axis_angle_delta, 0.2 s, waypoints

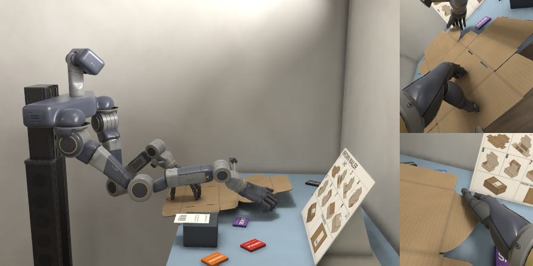R 773 -119 872, 18 41 -89, 98 -19 10, 0, tips 64 96 80, 23 80 105, 5 85 111, -13 79 106, -32 69 91. L 470 -9 869, 8 -1 -100, -98 19 -8, 90, tips 16 6 124, 21 -99 125, 4 -99 125, -12 -100 122, -28 -100 105. Base. Camera 635 -1718 1486, -6 98 -20, 100 6 -1

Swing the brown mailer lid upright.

right position: 0.0 0.0 0.0; rotation: 0.32 -0.76 0.57 0.1; thumb: 0.1 0.0 0.0; index: 0.0 0.0 0.0; middle: 0.0 0.0 0.0
left position: 0.6 0.2 0.5; rotation: 0.15 0.99 0.00 8.1; gripper: 9.0; thumb: 0.0 0.0 0.0; index: 0.0 0.0 0.0; middle: 0.0 0.0 0.0; ring: 0.0 0.0 0.0; little: 0.0 0.0 0.0
base: 0.0 0.0 0.0
